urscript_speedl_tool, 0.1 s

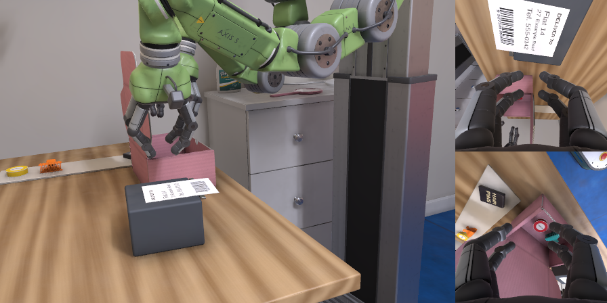R -148 176 1011, -24 95 -21, 92 15 -36, 60, tips 18 -38 147, 18 38 147, -18 38 147, -18 -37 146. L -123 170 690, -13 94 32, -92 0 -38, 26, tips 18 21 146, 18 -21 146, -18 -21 146, -18 21 146. Base. Camera 310, -1 27 96, 100 5 0

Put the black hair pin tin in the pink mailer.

speedl(in_tool([0.064, -0.048, 0.000, -0.22, -0.05, -0.69]), a=5) # right
rq_move(133) # right
set_thumb([0.000, 0.000, 0.000]) # right
set_index([0.000, 0.000, 0.000]) # right
set_middle([0.000, 0.000, 0.000]) # right
set_ring([0.000, 0.000, 0.000]) # right
speedl(in_tool([0.000, 0.000, 0.000, 0.00, 0.00, 0.00]), a=5) # left
rq_move(203) # left
set_thumb([0.000, 0.000, 0.000]) # left
set_index([0.000, 0.000, 0.000]) # left
set_middle([0.000, 0.000, 0.000]) # left
set_ring([0.000, 0.000, 0.000]) # left
set_base([0.000, 0.000, 0.00])
